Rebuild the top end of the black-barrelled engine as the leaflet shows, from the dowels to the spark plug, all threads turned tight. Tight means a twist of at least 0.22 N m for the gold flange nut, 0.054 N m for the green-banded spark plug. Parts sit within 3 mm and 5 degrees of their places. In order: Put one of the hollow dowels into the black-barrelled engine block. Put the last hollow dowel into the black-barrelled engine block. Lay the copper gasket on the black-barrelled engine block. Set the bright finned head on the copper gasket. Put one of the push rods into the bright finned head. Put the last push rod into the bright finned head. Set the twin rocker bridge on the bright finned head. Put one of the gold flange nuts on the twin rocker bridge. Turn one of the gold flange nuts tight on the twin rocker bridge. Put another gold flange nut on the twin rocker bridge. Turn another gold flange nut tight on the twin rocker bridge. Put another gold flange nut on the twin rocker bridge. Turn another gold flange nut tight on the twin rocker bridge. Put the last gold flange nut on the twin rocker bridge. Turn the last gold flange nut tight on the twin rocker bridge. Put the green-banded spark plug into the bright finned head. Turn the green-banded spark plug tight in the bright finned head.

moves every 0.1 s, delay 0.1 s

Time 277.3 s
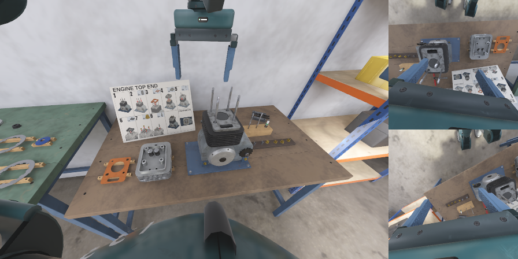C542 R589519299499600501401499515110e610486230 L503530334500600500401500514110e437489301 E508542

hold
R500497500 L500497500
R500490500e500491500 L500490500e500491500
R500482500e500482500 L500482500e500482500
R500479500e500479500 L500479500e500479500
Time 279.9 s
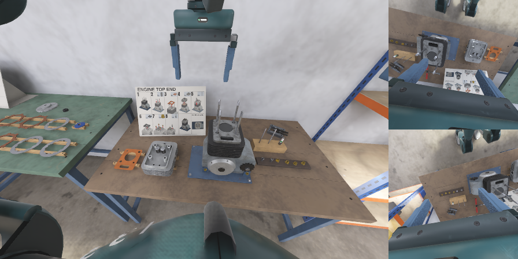C542 R589519299499600500401499515110e610486230 L503530334500600500401500514110e437489301 E508542

B505462549
B505462549
B504462550
B504463549
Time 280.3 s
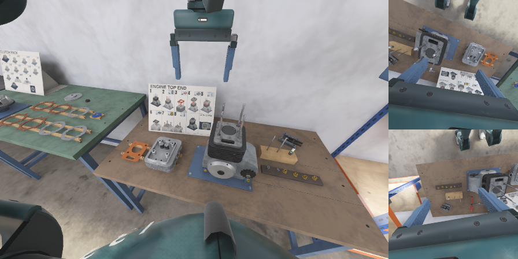C542 R589519299499600500401499515110e610486230 L503530334500600500401500514110e437489301 E508542

B504464548
B504466545
B504468542
B504469540
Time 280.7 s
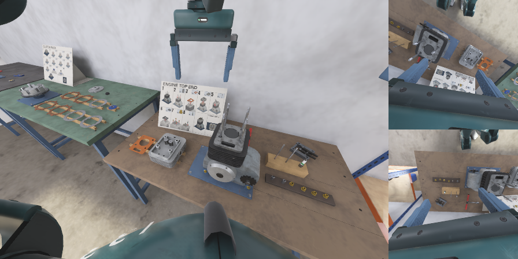C542 R589519299499600500401499515110e610486230 L503530334500600500401500514110e437489301 E508542

B503472537
B502475534
B502478529
B502481525
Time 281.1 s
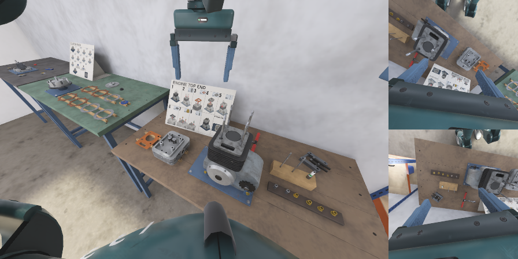C542 R589519299499600500401499515110e610486230 L503530334500600500401500514110e437489301 E508542

B502484520
B501488515
B501492511
B500496506
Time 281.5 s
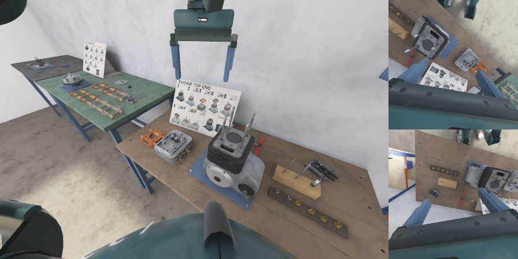C542 R589519299499600500401499515110e610486230 L503530334500600500401500514110e437489301 E508542

hold
hold
hold
hold
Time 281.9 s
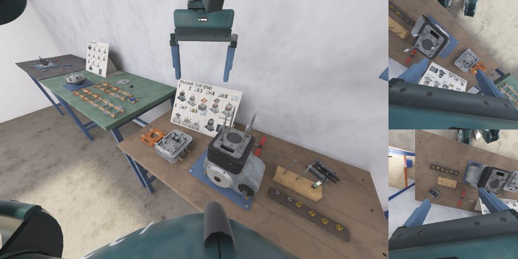C542 R589519299499600500401499515110e611486230 L503530334500600500401500514110e437489301 E508542

E498500
E483502
E459504
E442506
E444505
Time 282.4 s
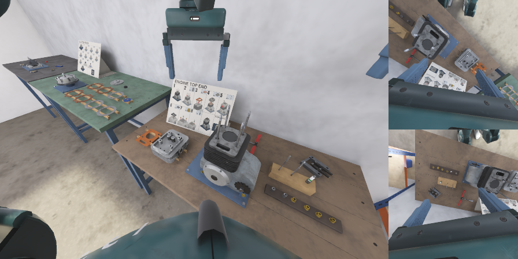C542 R585519305499600500400499508110e610486237 L496530334500600500400500508110e433489297 E504542

hold
hold
hold
hold
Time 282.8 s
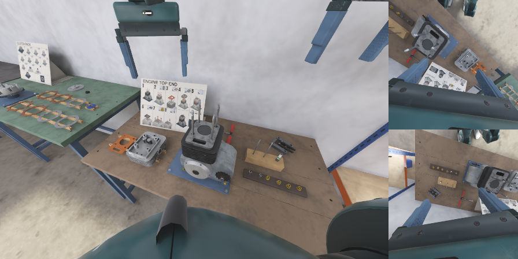C543 R569519320499600500401499489110e607485258 L477530332500600500401500489110e421489284 E493543

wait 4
R501500500500501500500
R504501500501503500500
R508501500501506500500
R512502500501508501500e505502492
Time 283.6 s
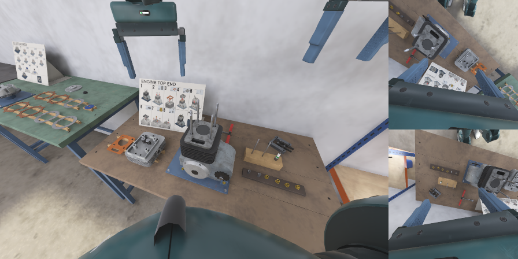C543 R569519321499600501400499491110e607486258 L476530332500600500401500488110e421489284 E493543

R515503500502510501500e506503489
R518504499503513501500e508505487
R521505498503515502500e509506485
R524507498502517503500e510507484
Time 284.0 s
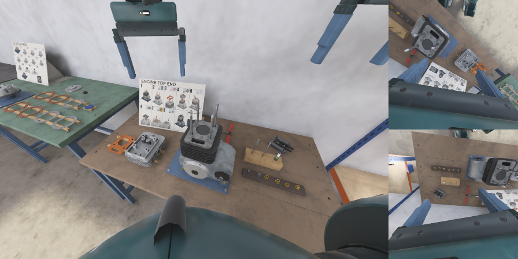C543 R575520320498600504400498507110e610487254 L476530332500600500401500488110e421489284 E493543

R525509498502519503500e511509484
R527511497503520503500e512512483
R527514496503521504500e512514482
R527517496502523506500e513516482
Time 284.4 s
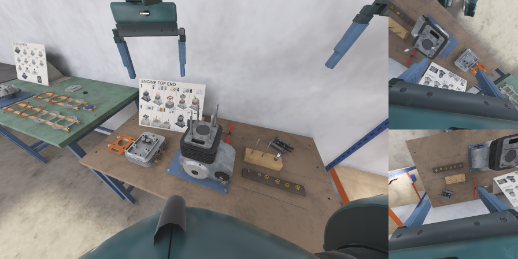C543 R587524319495599509406492534110e615492247 L476530332500600500401500488110e421489284 E493543

R526520496501523507500e513518483
R525523496501523507500e513521484
R522526497500523508500
R518528497499523508500
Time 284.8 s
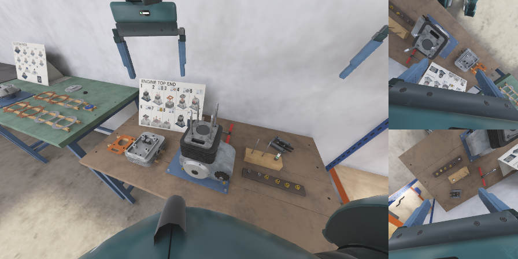C543 R599533317489598514425482564110e621500239 L476530332500600500401500488110e421489284 E493543

R513531499499522509500e512526489
R509534500499522509500e513531492
R504535502497521510500e511529496
R498535504496519510500e509527499
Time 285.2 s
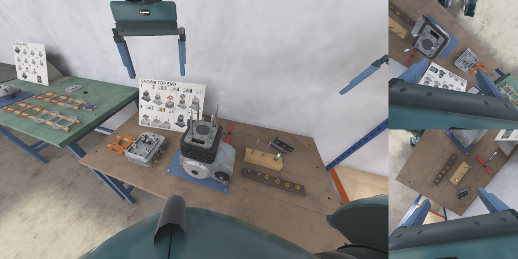C543 R605547316480596519455474585110e626512234 L476530332500600500401500488110e421489284 E493543

R493535505496517510500e508528502
R488534507496516509500e507527506
R483532508496515509500e506526508
R478531508495514508500e505525510
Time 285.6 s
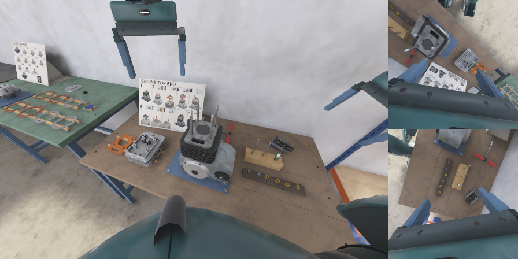C543 R603562319470593520484475595110e630524235 L476530332500600500401500488110e421489284 E493543

R475528509495512508500e503521514
R474525509495511507500e502518515
R472522508495510506500e502517516
R471519508495509505500e501513517
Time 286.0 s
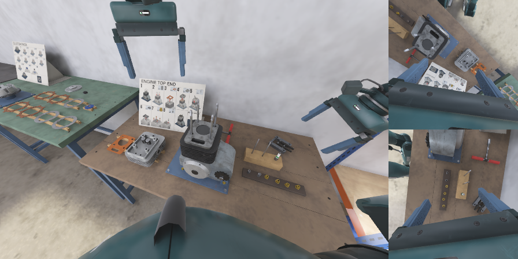C543 R592575322463591519506482598110e631533240 L476530332500600500401500488110e421489284 E493543

R471517507495508504500e501510517
R472516505496507503500e500508517
R474512504496506502500e500506516
R476510504496506502500
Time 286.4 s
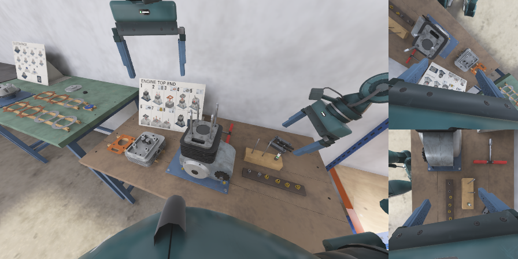C543 R579583326459590517519490598110e631538248 L476529332500600500401500488110e421489284 E493543

R479509503497506501500
R480508502497505501500
R483507501498504500500
R485506500498504500500e498497510
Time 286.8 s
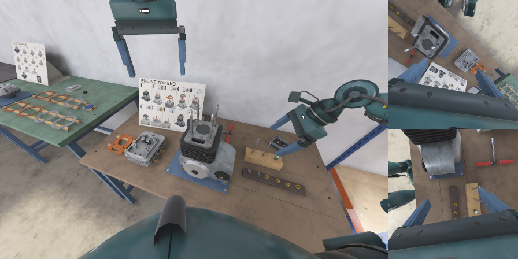C543 R569587327459590516528496596110e630539255 L476529332500600500401500488110e421489284 E493543

R488504500498504500500e499498508
R491503500498503500500e499500508
R492504500499502499500e498495507 Le500502500
R494502500499502499500
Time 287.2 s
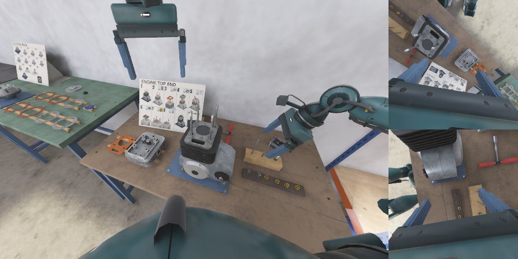C543 R564590327460590515533499594110e630540259 L476530332500600500401500488110e421489284 E493543

R495501500
R497501500
R499501500500501500500
hold
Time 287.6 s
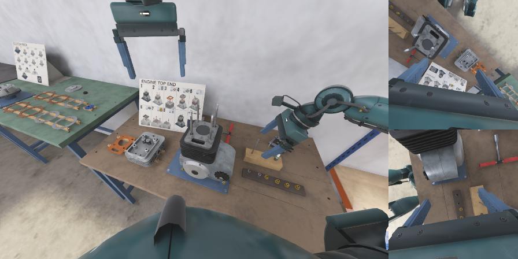C543 R562590327461591515535500594110e629538260 L476530332500600500401500488110e421489284 E493543

hold
R500490500500500500460 L493508503499496500500
R500479500500500500460 L484518506498491500500
R500465500500500500460 L473531510497484499500
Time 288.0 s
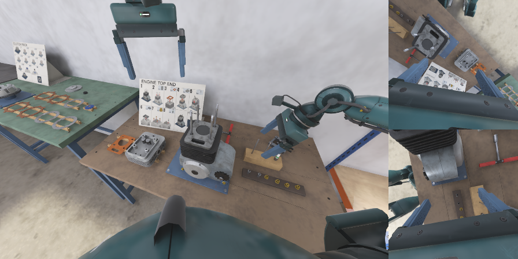C543 R562589327460591515536500593107e629538260 L475531332500600499401500486110e420490284 E493543

R500456500500500500460 L465540514496478498500
R500456500500500499460 L459545516495473498500e475519502
R500467500500500499460 L458546517495469497500e476519501
R500494500500500500460 L458545517495465496500e475522500
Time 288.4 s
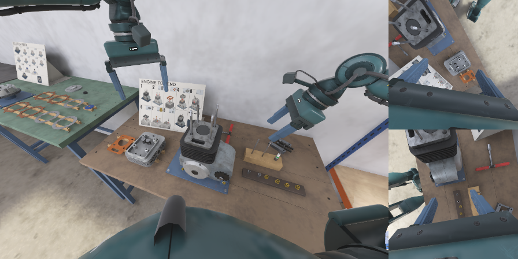C543 R562571327461591515536500593071e629536261 L461548338503600494410500456110e410497285 E493543

R500523500500500501467 L458545518495462495500e476524500
R499544500 L459545518495459494500e476524498
R499555500 L461543519496456493500e476523495
R499560500500499500500 L461543519498455492500e475525494
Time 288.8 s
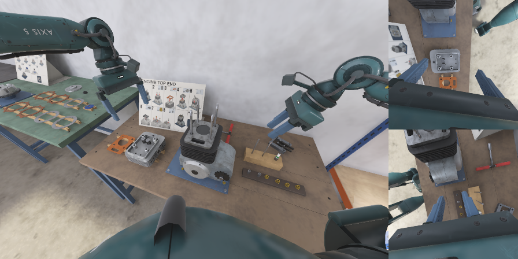C543 R561578327460590515536500593035e629537261 L443567346516598491449500414110e399507285 E493543

R500559500 L462542520500456492500e473530491
R500560500 L461544520501455491500
R499559501500500501500e496502514 L460544521502455491500e485516493
R499557500e494501518 L459545522504457492500e481528489
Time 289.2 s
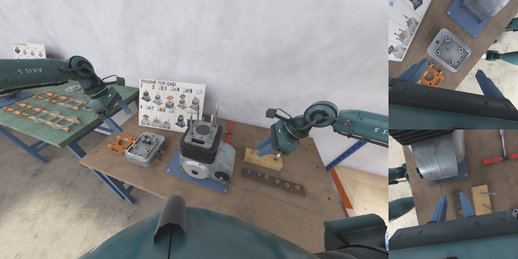C543 R562605327461591515535500594029e629540262 L426587355531595505516500401110e388519282 E493543

R500552501 L459546522505460494500e481537490
R499541500 L457550520505463495500e489532495
R500526500 L460549520506467496500e497526501
R501512500 L465549518506472497500e502527505
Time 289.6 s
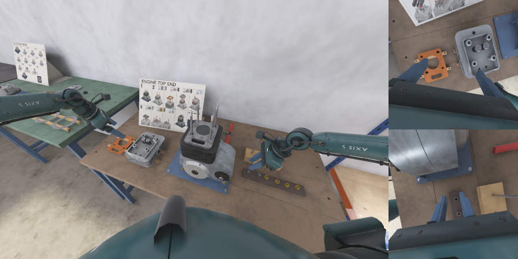C543 R561627327460590515535500594029e626541270 L408608365530591530571499429110e382532279 E493543

R500503500 L471548515505476498500
L480540510504482499500
L490528506503489499500
L497513503502495500500
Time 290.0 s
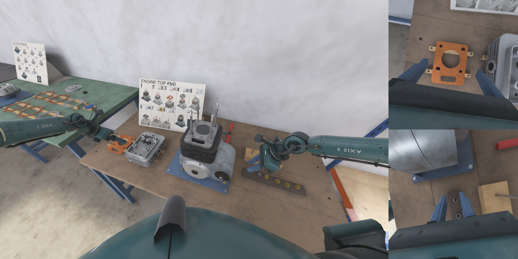C543 R561630327460591515535500594029e626541271 L394628371520587545592500460110e384543281 E493543

L500504501
hold
hold
R503506500499500500500
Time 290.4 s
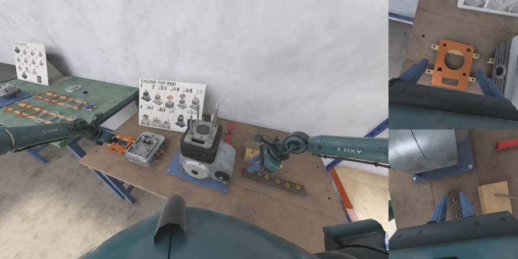C543 R561630327460591515535500594029e625541271 L393632372518586547594500465110e385546282 E493543

R505513499
R504518499
R502518499
R500514500
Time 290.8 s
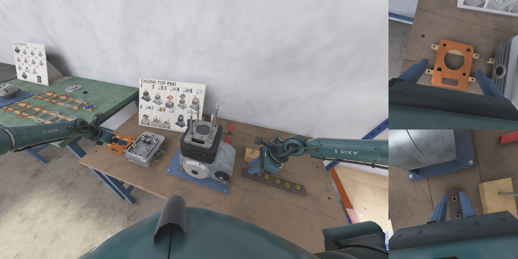C543 R563635327460591514535500594029e625542273 L393632372518586547593500464110e385545282 E493543

R500508500
hold
R500501500
R500500500500500500479
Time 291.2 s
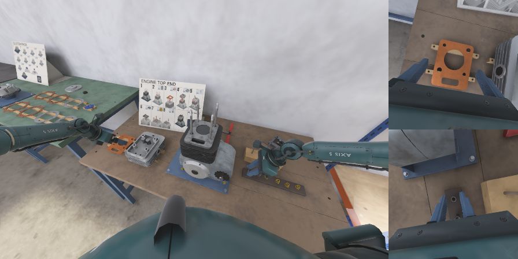C543 R563639327460591514535500594029e624543274 L394632372518586547593500464110e385545282 E493543

R500500500
hold
hold
hold
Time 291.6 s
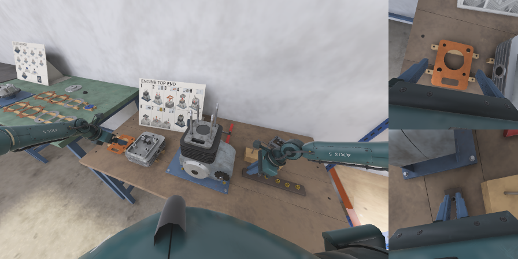C543 R563639327460591514535500594012e624543275 L394632372518586547593500464110e385545282 E493543

hold
R500500500500500500497
R500500500500500500497
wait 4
R500490500
R500477500
R499461501
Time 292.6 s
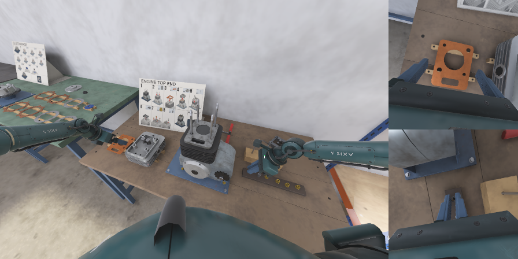C543 R563636327460591514535500594011e624543274 L394632372518587547593500464110e385545282 E493543

R498449501
R495442502500500499500
R491439504
R487437505
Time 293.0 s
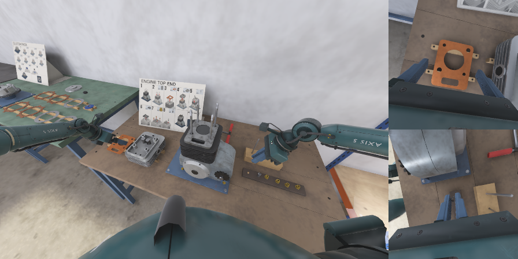C543 R561613328461591515535500594011e628540266 L393632372518586547593500464110e385546282 E493543

R484439506
R480440508500500500500
R476440510e490480522
R471443511e486475527
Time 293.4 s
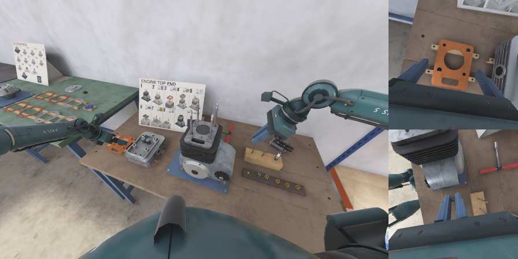C543 R553586331460591515535500594011e627536268 L393632372518587547593500464110e385546282 E493543

R468447513500501500500e481474531
R464450515e476472533 L500500500
R460454516500500500500
R456460517
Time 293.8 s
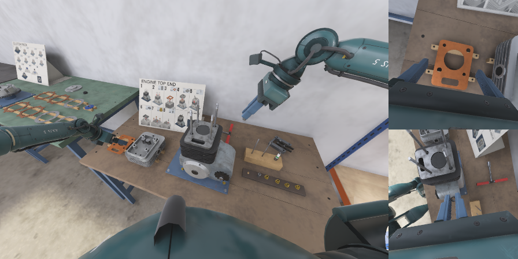C543 R538562338461591515536500593011e619524281 L393632372518586547593500464110e385546282 E493543

R456469517
R463481514
R474491511
R487497506
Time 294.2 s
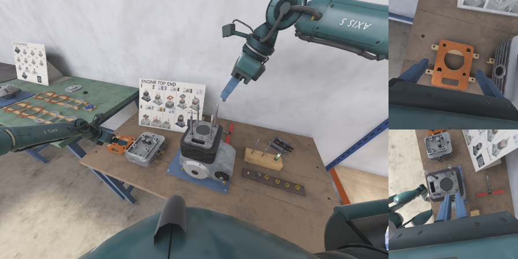C543 R521551345461591514535500593011e605514294 L394632372518587547593500464110e385546282 E493543

hold
hold
hold
R499505501500500501500
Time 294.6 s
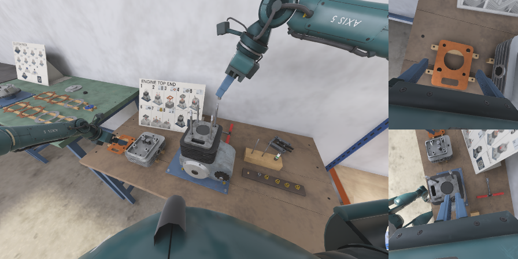C543 R519550346461591515536500593011e602513297 L394632372518586547593500464110e385546282 E493543

R498510503
R499512502500500501500e501502500
R500511501
R500511500
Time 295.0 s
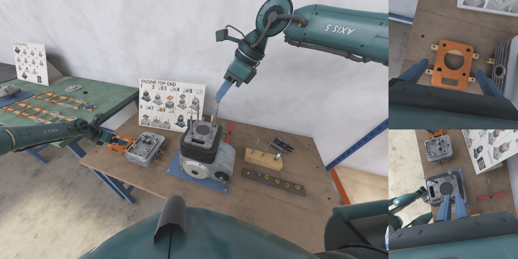C543 R519554346460590515536501593011e602514297 L394632372518587547593500464110e385546282 E493543

R500513500
R500519500
R500524500
R500527500
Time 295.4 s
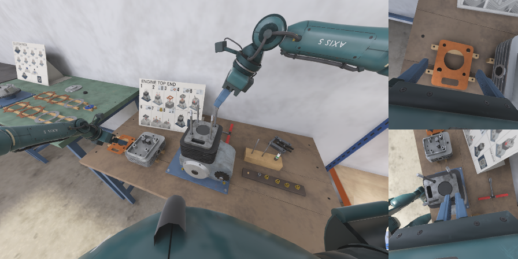C543 R519561347460590515536501593011e603517297 L394632372518586547593500464110e385546282 E493543

R500527500
R500527500
R500527500
R500523500e501506501
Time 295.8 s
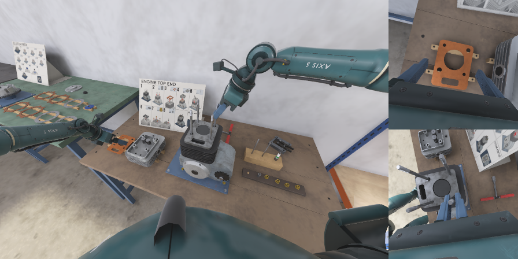C543 R519574346460590515536501593011e604522298 L394632372518586547593500464110e385546282 E493543

R500518500e500504501
R499512500e500503501
R500509500e500503501
R500507500e500503501
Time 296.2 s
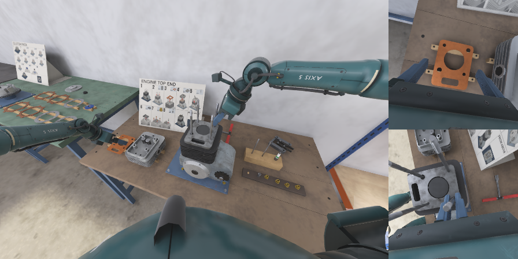C543 R519581346460590515536501593011e604524299 L394632372518586547593500464110e385546282 E493543

R500507500e500504501
R500504500e500501500
R500501500e500500500
hold
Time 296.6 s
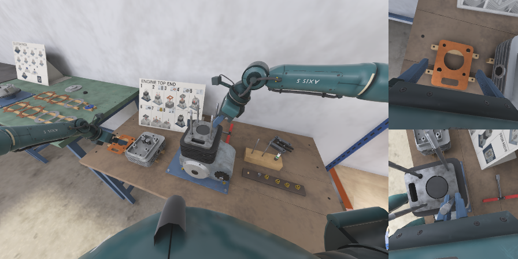C543 R519583347460590515536501593011e604525299 L394632372518586547593500464110e385546282 E493543

hold
R500501500499500500513
hold
hold
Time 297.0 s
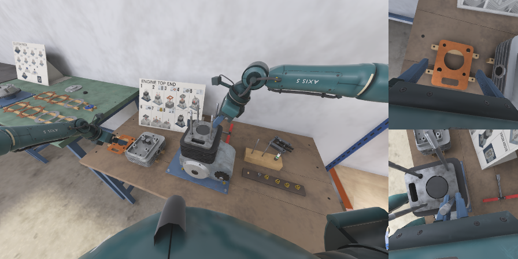C543 R519583346460590514536501593017e604525299 L394632372518586547593500464110e385546282 E493543

hold
hold
hold
R500489500
R501476500
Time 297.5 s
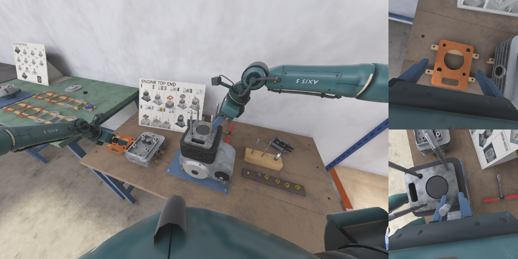C543 R519583346460590514536501593024e604525299 L394632372518587547593500464110e385546282 E493543

R501461500
R501452500500500500505e499481495
R502450500e499480494
R506458498e501485493
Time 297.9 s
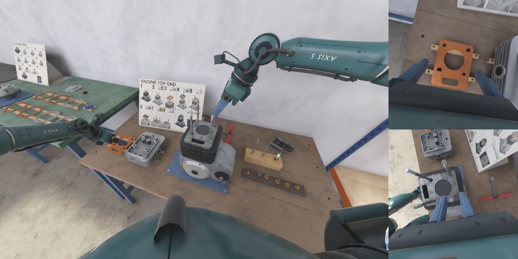C543 R519565347459590514536501593029e604520297 L394632372518586547593500464110e385546282 E493543

R518477493500502500500
R531500488500505500500
R540522484500506500500
R543537483500507500500
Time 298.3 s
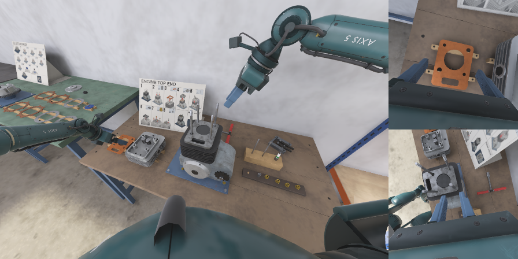C543 R529558343460590516540501592029e609517291 L394632372518586547593500464110e385546282 E493543

R543545483500509499500
R541547484500511499500
R539550484500512500500
R537552485500513500500
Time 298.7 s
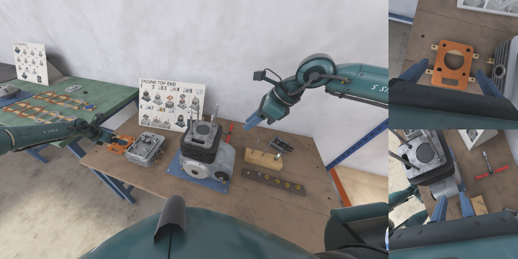C543 R547578335463590522553501585029e623529276 L394632372518586547593500464110e385546282 E493543

R534554487500512500500
R532555488500512500500
R529556489500511499500
R527557490500510499500
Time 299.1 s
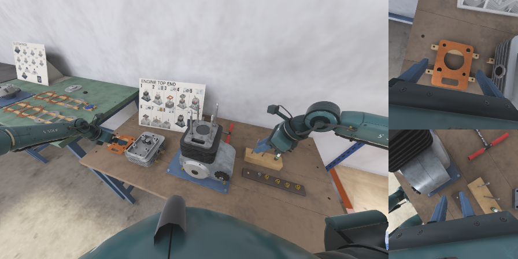C543 R562602328468590529568501573029e629539260 L394632372518586547593500464110e385546282 E493543

R525556491500509500500
R521552492500507500500
R515541494500505500500
R509528496500503500500
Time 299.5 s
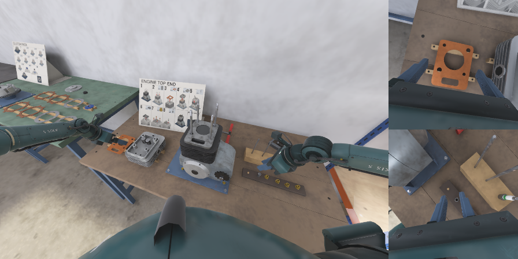C543 R572626324473591532576500565029e630542256 L393632372518586547593500464110e385546282 E493543

R504514498
hold
hold
hold
hold
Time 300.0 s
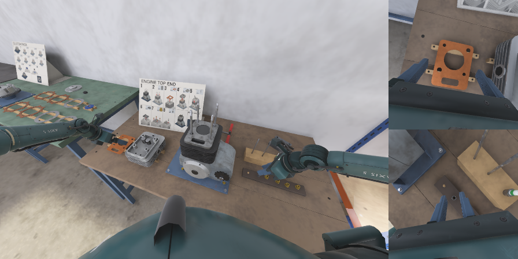C543 R574632323473591533577500563029e630543257 L394632372518586547593500464110e385545282 E493543

R500506500
R500513500
R500515500
R500513500
